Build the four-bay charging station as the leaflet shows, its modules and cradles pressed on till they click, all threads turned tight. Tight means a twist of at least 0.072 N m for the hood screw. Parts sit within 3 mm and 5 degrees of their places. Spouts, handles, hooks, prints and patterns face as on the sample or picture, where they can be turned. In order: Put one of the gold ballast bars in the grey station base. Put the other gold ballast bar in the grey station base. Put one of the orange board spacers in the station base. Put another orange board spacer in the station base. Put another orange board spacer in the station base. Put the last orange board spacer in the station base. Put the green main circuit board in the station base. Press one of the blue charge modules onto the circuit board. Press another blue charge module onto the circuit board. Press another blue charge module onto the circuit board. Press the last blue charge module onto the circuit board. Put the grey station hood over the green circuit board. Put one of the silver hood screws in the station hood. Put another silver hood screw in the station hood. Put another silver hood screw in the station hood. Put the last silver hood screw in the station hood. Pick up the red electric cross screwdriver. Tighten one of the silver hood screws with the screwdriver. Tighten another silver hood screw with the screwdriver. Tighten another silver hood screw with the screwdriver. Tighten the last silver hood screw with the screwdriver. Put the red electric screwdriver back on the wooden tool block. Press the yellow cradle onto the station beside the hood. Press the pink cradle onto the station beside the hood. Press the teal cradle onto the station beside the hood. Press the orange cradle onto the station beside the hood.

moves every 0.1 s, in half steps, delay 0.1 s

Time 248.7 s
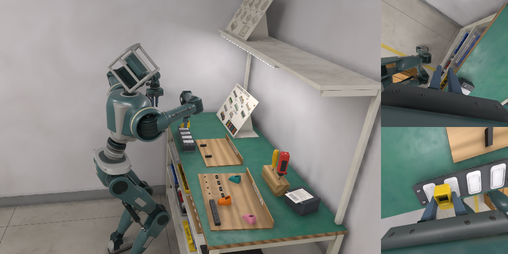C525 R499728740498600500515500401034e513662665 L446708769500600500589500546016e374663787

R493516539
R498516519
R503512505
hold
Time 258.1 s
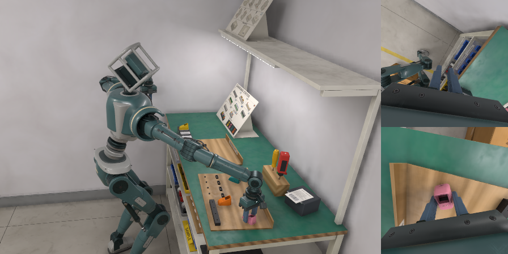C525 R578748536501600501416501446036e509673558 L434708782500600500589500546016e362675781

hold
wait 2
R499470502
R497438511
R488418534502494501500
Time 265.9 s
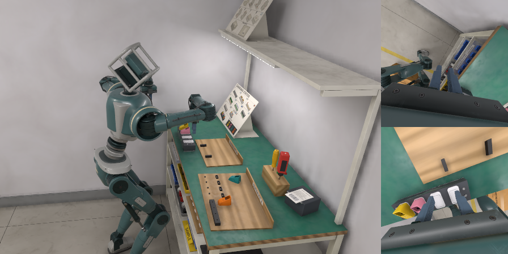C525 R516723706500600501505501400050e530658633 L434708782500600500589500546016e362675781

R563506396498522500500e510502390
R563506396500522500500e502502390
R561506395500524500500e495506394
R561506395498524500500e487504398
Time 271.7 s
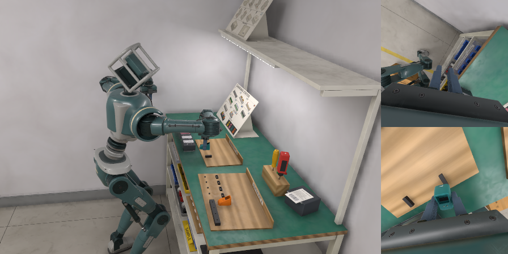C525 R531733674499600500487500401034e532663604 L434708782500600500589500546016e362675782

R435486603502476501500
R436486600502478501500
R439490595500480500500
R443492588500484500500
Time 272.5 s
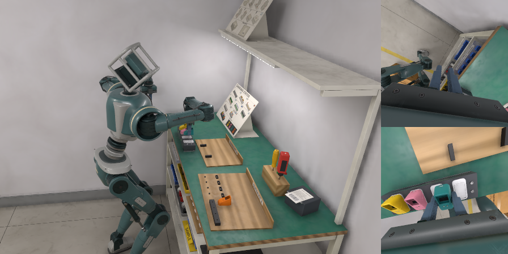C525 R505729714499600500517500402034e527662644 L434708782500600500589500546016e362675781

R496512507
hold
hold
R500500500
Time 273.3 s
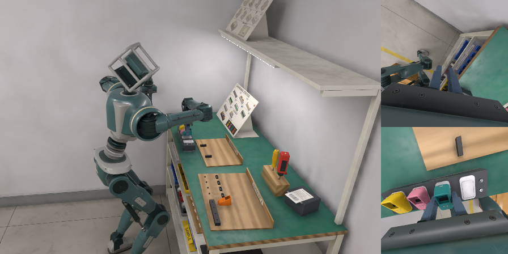C525 R504732717499600500518501402034e526664646 L434708782500600500589500546016e362675781

R500518498
R500520500500498500500
R500524498
R497530495496500501500
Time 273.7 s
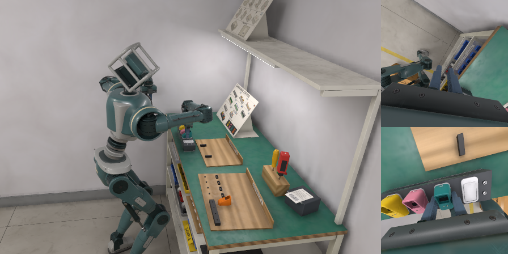C525 R504737717499600501519501402034e526666647 L434708782500600500589500546016e362675781

R497540495
R496542493
hold
hold
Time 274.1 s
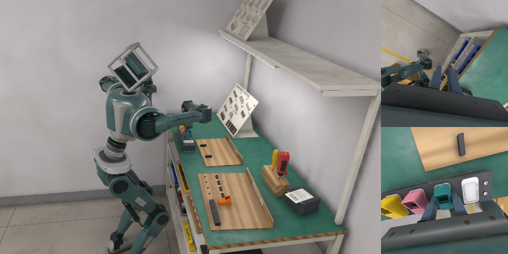C525 R504737717500600500518500402034e526667647 L433707782500600500589500546016e362675781

hold
R497522495
R498506499498500500500
R500498498
R500494500500500500500
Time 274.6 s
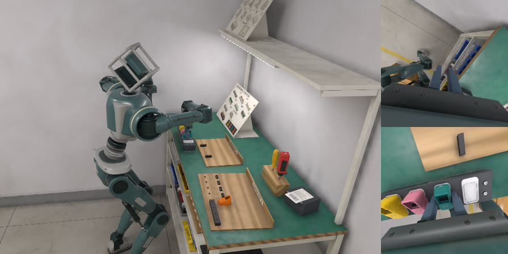C525 R504737717500600500519500402034e526666647 L434708782500600500589500546016e362675781

hold
hold
R500496500500500500511
R500494498
R500472498
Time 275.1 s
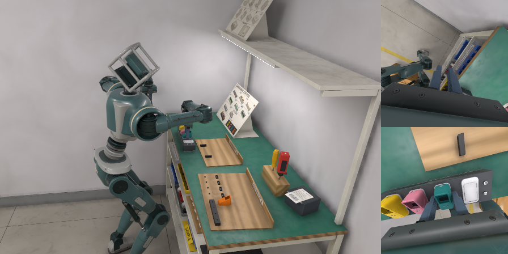C525 R504736717500600500519500402042e526666647 L434707782500600500589500546016e362675781

R500446500498500500505e499464494
R500432500
R501440494
R510464467500500502500 L500500500
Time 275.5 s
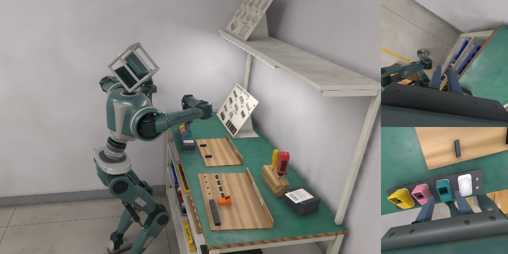C525 R503726717500600500519500402050e526660646 L434708782500600500589500546016e362675781

R521488435501502504500
R530500404499502504500
R536502388497502505500
R538504379498502507500
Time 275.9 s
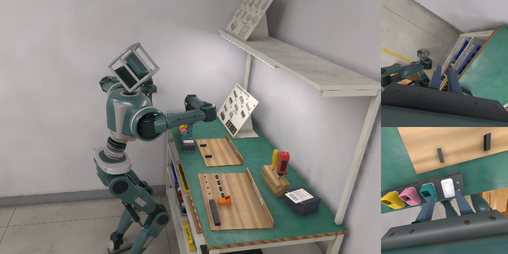C525 R508722702497600500518501402050e530658633 L434708782500600500589500546016e362675781

R540506377498502507500e510504372
R539506375498502507500e498504367
R538504377498502507500e487510371
R538506377498502507500e475512374
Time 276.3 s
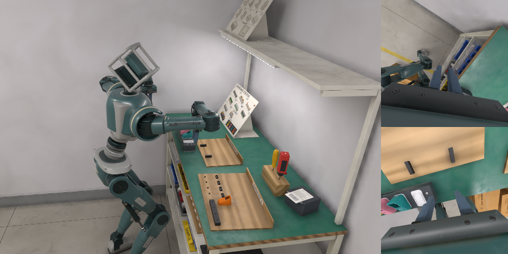C525 R516723676493600500516501401050e532659606 L434708782500600500589500546016e362675781

R538506377498502509500
R538506379498502509500
R538506377498502509500
R540506377498504507500
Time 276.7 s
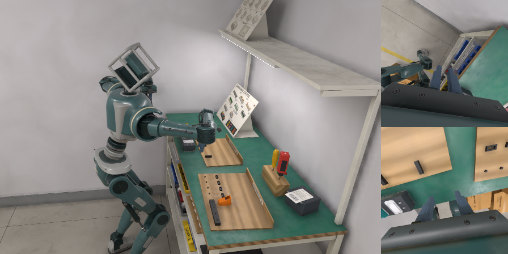C525 R524724651487599499515501401050e525663580 L434708782500600500589500546016e362675781

R540504377498504507500
R538504379496502509500
R538504379496502509500
R540506379498502507500
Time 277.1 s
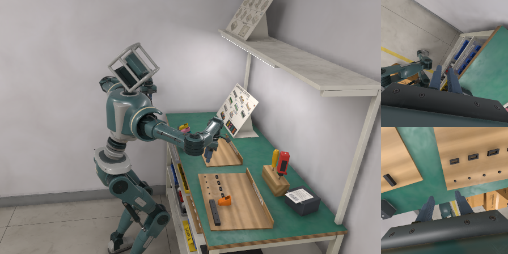C525 R531725629482598499513501401050e512667560 L434708782500600500589500546016e362675781

R540506377498504507500
R540504377498504507500
R540504379498502507500
R540504379498502507500
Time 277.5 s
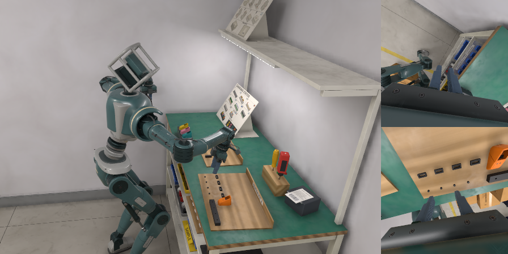C525 R540726600476597499510501401050e500670550 L434708782500600500589500546016e362675781

R539506381499502506500
R538508386499502504500
R534512395499500502500
R529520417497500503500
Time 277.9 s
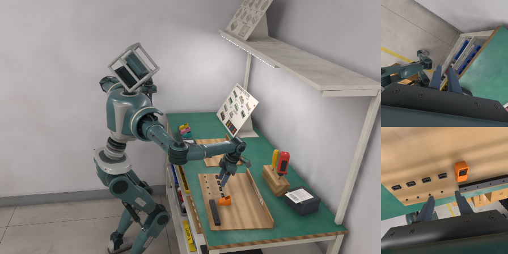C525 R548728576472596499509502400050e495671547 L434708782500600500589500546016e362675781

R522530439
R514532466498500500500
R506526484
R503516497
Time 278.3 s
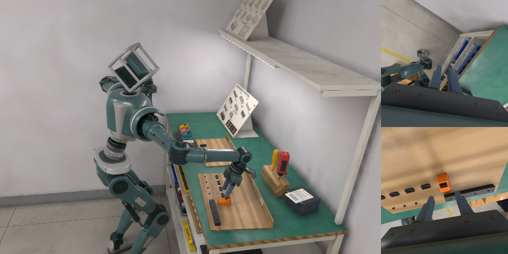C525 R552733564471596498508501400050e496671547 L434708782500600500589500546016e362675781

hold
hold
hold
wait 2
R500500502
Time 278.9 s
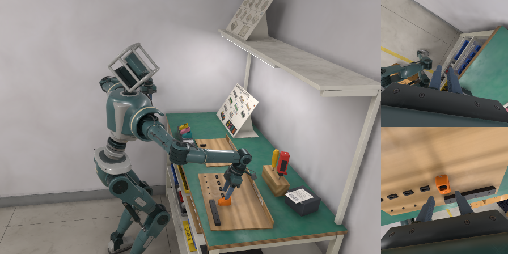C525 R552735564471596498508501400050e496672548 L434708782500600500589500546016e362675781

hold
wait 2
R500526500
R500550500
R500552500
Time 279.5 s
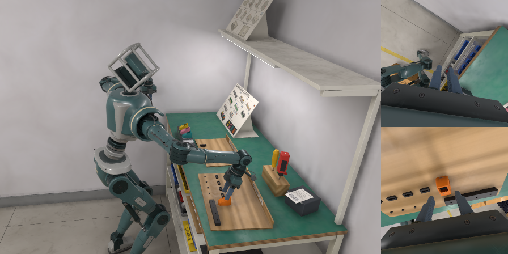C525 R552738564471596498509501400050e497672548 L434708782500600500589500546016e362675781

R502538500
R502526500
R500518500500498500500
R500510500
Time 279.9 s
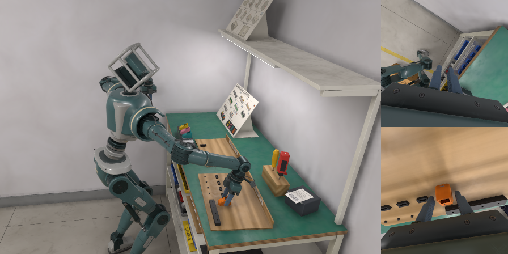C525 R553746564471596498508501400050e499672549 L434708782500600500589500546016e362675781

hold
R500500500
R500500500500500500460
R500500500500500500460
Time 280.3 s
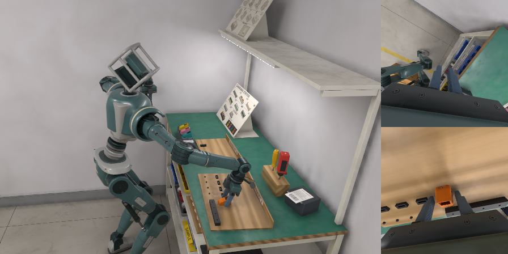C525 R553747564471596498509501400049e499672549 L434708782500600500589500546016e362675781

R500500500500500500460
R500500500500500500464
hold
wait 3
R494478516
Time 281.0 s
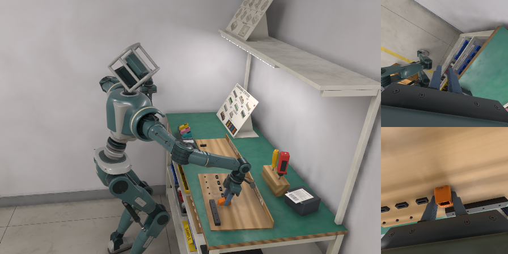C525 R553747564471596498509501400034e499672549 L434708782500600500589500546016e362675781

R487460538
R476460572
R467472599
R463482616500498502500
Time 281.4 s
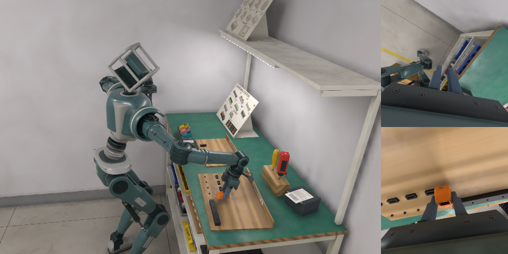C525 R550741572471596498509501400034e497672548 L434708782500600500589500546016e362675781

R460486621
R460488623502498500500
R460488623502498500500
R460488623500496502500
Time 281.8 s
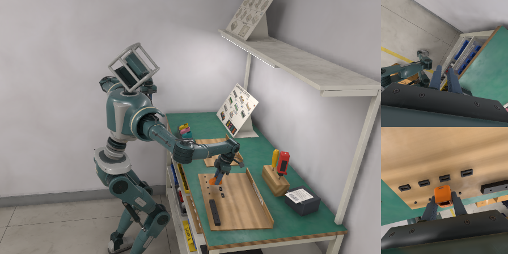C525 R542737597471596497511500401034e501672551 L434708782500600500589500546016e362675781

R460488621e553494547 Le500500502
R460488621502498500500e556490552
R460486621502498500500
R458488622
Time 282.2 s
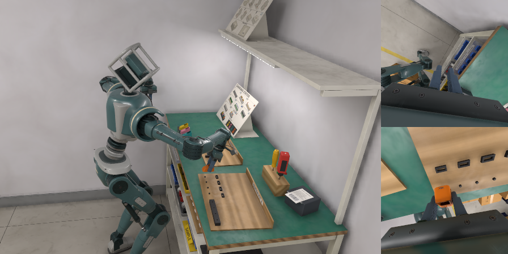C525 R533735622471596497513500401034e512671560 L434708782500600500589500546016e362675782

R460490621500498500500
R460488623500496500500
R462488621e550494601
R462488621502498501500e544492603
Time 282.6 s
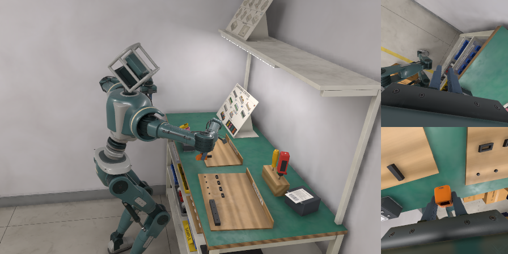C525 R525733644470595495514500401034e524671578 L434708782500600500589500546016e362675781

R460488621502498500500e535494611
R460488621502498500500e527496619
R462488621502498500500e518496617
R463488616e508496615
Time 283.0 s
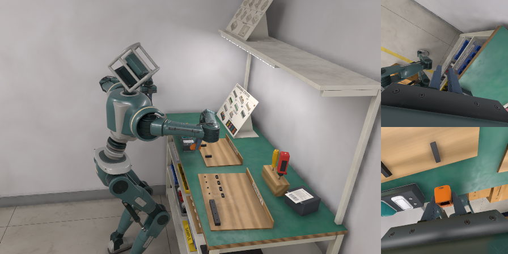C525 R516730673470595495517500401034e532670601 L434708782500600500589500546016e362675781

R465492608500498500500e500496607
R471498592
R477502574
R484514545502500500500
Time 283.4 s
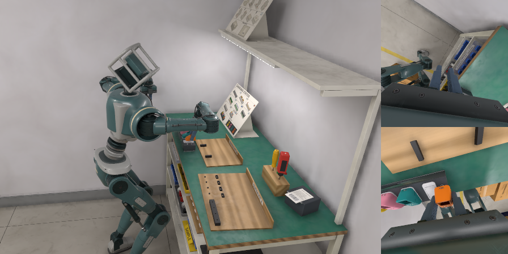C525 R509728695470595494518499402034e533669624 L434708782500600500589500546016e362675782

R491518523
R498514509
hold
R500500500
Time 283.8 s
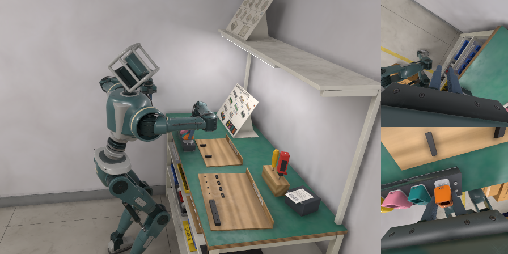C525 R507731702470595495518500402034e532671631 L434708782500600500589500546016e362675782

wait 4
R501500498
hold
hold
hold
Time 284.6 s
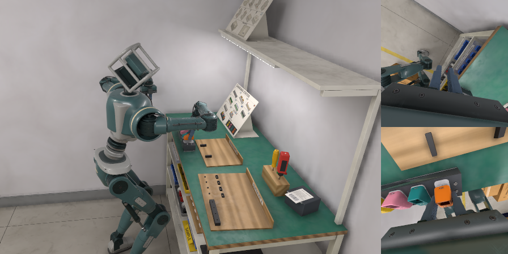C525 R507731702470595495518500402034e532671631 L434708782500600500589500546016e362675782

R500508500
R500516500
R500518500
R500516500
R500520500
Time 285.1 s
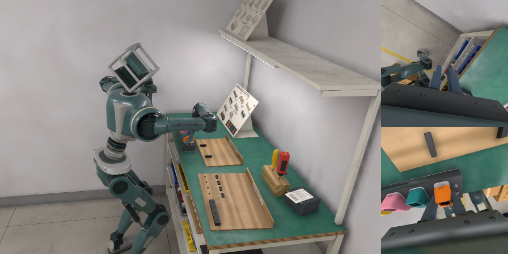C525 R507733702470595495518500402034e532672631 L434708782500600500589500546016e362675782

R500524498
R499530494498500500500
R499540494
R498542492496500501500
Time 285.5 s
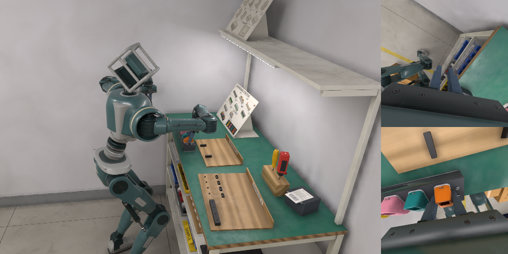C525 R507736702470595495518501402034e532673631 L434708782500600500589500546016e362675782

R498540492
hold
hold
R499522496498500500500
R501504498
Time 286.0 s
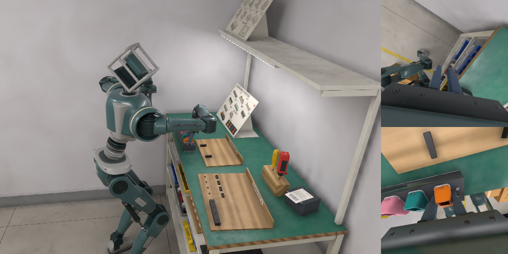C525 R507736702470595495518501402034e531674631 L433708782500600500589500546016e362675781

R501498498500500500500
R502494500
hold
hold
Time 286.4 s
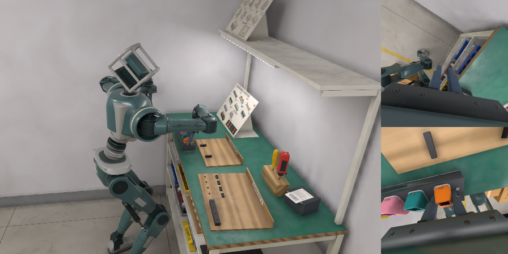C525 R507736702470595495518501402034e532674631 L434708782500600500589500546016e362675782

hold
R502496500500500500511
R501494498
R500476498
R500454500
